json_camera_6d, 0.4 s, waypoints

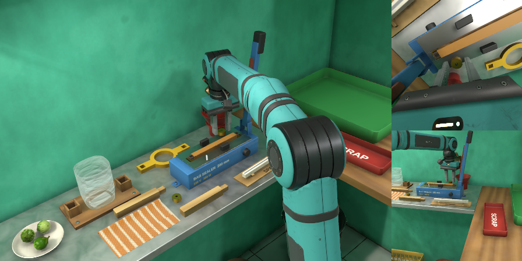R 83 -6 1359, 7 84 53, -90 29 -34, 37. Camera 1656, -7 -84 -53
{"arm": {"position": [0.083, -0.006, 1.359], "rotation": [0.437, 0.453, -0.777, -0.897, 0.286, -0.338], "gripper": 0.037}}

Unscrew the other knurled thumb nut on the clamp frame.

{"arm": {"position": [0.084, -0.005, 1.359], "rotation": [0.437, 0.452, -0.777, -0.897, 0.286, -0.338], "gripper": 0.012}}
